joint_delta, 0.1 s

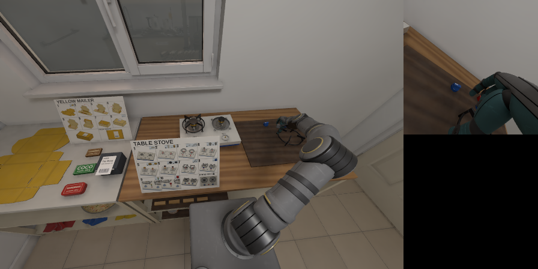R joints 63 49 29 76 6 20 -38, 542 -369 166, 14 -3 -99, 94 -30 15, 41, tips 13 3 104, 13 75 105, 5 37 62. Torso joints 585. Base. Head -6 49. Camera 17 150 755, 66 -7 -75, -10 -100 0

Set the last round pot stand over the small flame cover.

R480544428391497532554501t500500500i500500500m500500499 B500500500
